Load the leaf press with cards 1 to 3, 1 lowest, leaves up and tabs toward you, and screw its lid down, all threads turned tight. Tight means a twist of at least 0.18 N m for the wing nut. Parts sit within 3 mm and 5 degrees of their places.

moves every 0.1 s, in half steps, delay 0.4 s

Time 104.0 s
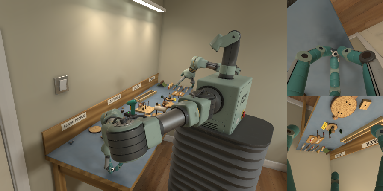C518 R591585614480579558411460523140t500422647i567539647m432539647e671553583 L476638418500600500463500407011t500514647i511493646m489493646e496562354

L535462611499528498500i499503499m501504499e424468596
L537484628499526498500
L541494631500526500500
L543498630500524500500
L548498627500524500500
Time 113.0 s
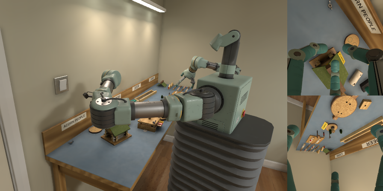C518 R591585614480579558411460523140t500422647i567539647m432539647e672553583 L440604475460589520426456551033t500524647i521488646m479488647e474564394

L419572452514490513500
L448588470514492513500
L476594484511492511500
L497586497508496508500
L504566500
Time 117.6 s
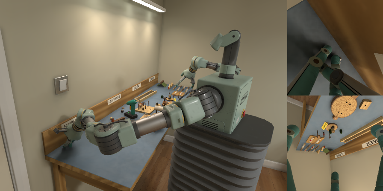C518 R591585614480579558411460523140t500422647i567539647m432539647e672553583 L405641467444578527430438535028t500467630i511490655m485492655e478585393

L523502523i503494501
L526502526i502492500
L527502528i501491500
L529502527
L529504527i497493499
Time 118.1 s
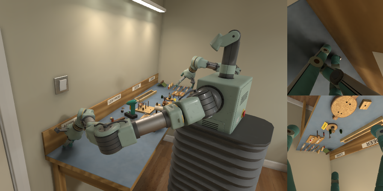C518 R591585614480579558411460523140t500422647i567539647m432539647e672553583 L406640468444578527430438534030t500467630i514490656m485492655e478586394

L526504526i496492500
L526504526i496492500
L526502526i496492500
L527504528i495492499
L526502526
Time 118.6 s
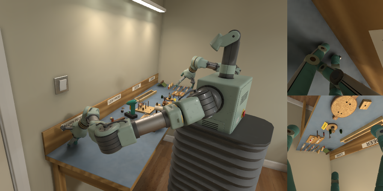C518 R591585614480579558411460523140t500422647i567539647m432539647e672553583 L411640473444578527430438535031t500467630i517489656m485492655e478587396

L517492514i496492500
L505482502i496493500
L500470496i497493500
L499462494i499496500
L511460491i503504500
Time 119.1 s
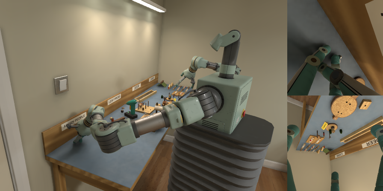C518 R591585614480579558411460523140t500422647i567539647m432539647e672553583 L416640479444578527430438535029t500467630i512488655m485492655e478588399

L525464487i504506500
L540476483i503506500
L547488478
L545496478
L538500482
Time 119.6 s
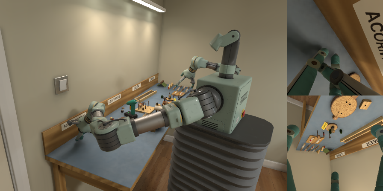C518 R591585614480579558411460523140t500422647i567539647m432539647e672553583 L417635479444578527430438534032t500467630i510481655m485492655e477585398

L524498490
hold
hold
hold
Li501500500m499500500
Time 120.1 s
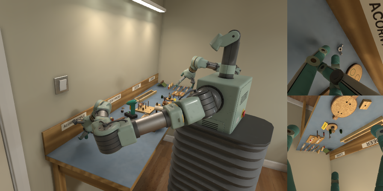C518 R591585614480579558411460523140t500422647i567539647m432539647e672553583 L425632475444578527430438534030t500467630i513487655m485492655e478584392

Lt500515511i509496501m491495501
Lt500546524i528486501m473484501
Lt500576524i547477496m456474496
Lt500596507i547477492m456474492
Lt500570496i536483490m466479490
hold
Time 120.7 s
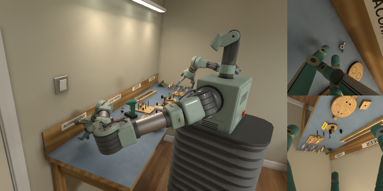C518 R591585614480579558411460523140t500422647i567539647m432539647e672553583 L427633475444579527429438535030t500469632i514487655m484491655e478584391

Lt500516494
Lm496498498
Lt500500498i497501499m502502499
L501496497t500489499i490506500m509506500
Lt500487500i490506500m510506500
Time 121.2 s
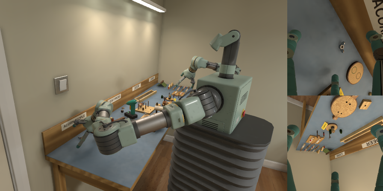C518 R591585614480579558411460523140t500422647i567539647m432539647e672553583 L427633475444579527429438534138t500574650i568461648m433461648e478584391

L501494497t500490500i490506500m509505500
L502494499501498497500t500494499i491505499m509505499
L502492499501496497500t500496500i491505500m509505500
L502492499501496497500t500496500i490506500m509505500
L502492499501496497500t500494500i489506500m510506500
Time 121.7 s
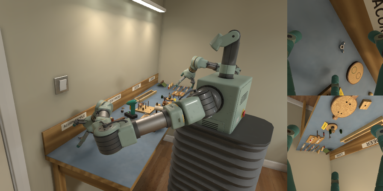C518 R591585614480579558411460523140t500422647i567539647m432539647e672553583 L427633475444579527429438534127t500571647i562464647m438464647e478584391

L499490498502496495500t500492500i490506500m510506500
L499490498502494495500t500492500i490506500m510506500
L501488497502492495500t500492500i490506500m510506500
L502486499503490492500t500492500i490506500m510506500
L502482499504488489500t500492500i489506500m511506500
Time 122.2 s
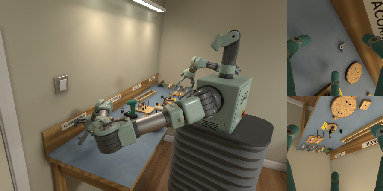C518 R591585614480579558411460523140t500422647i567539647m432539647e672553583 L427632475445579526428439533101t500562647i548472647m451472647e478583391

L502478499503486488500t500491500i489506500m511506500
L502476499503484488500t500489500i489506500m511506500
L502474499505482487500t500488500i491505500m510506500
L500472500506482484500t500488500i495503500m505503500
L500470500506480484500t500487500i497502500m504502500
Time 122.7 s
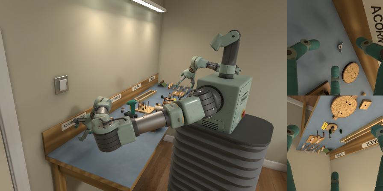C518 R591585614480579558411460523140t500422647i567539647m432539647e672553583 L426629475448582525423442527070t500550647i534481647m465480647e477582393

L499470498506480482500t500493499m502501499
L498470501506476482500t500493497i489507495m512507495
L497472503507476480500t500496500i499500500m501501500
L493476509507474480500t500493498i491505496m508505497
L491480515505472481500t500485495i484509492m515509492
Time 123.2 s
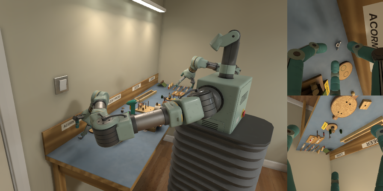C518 R591585614480579558411460523140t500422647i567539647m432539647e672553583 L427625475454586521414450514041t500532647i522487647m477487647e476579395

L485486522504470479500t500500501i502499501m498499501
L483490527504470479500i509495504m491495504
L480496530503468477500
L478498531501466478500m493496502
L477500534499462478500
